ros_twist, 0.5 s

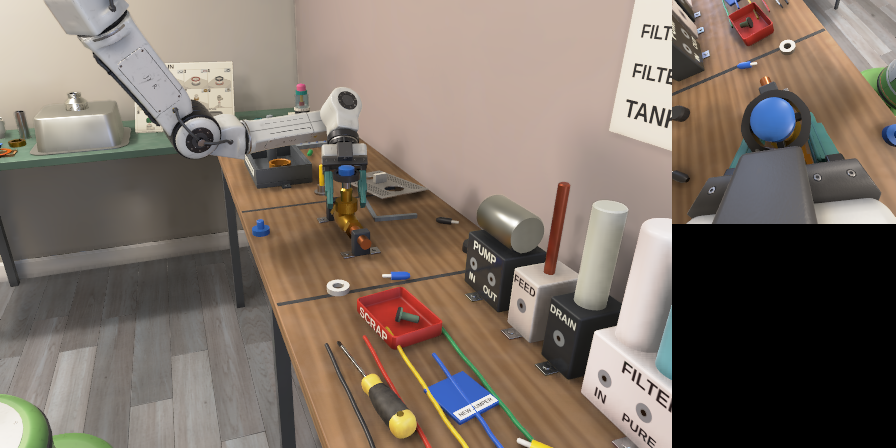R 781 -5 81, -21 -67 -71, -95 30 0, 57. Camera 408 -967 497, 31 86 -41, 94 -35 -1

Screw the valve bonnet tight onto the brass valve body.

twist: {linear: {x: 0.002, y: -0.001, z: 0.000}, angular: {x: 0.01, y: 0.00, z: 1.35}}
gripper: {position: 0.057}
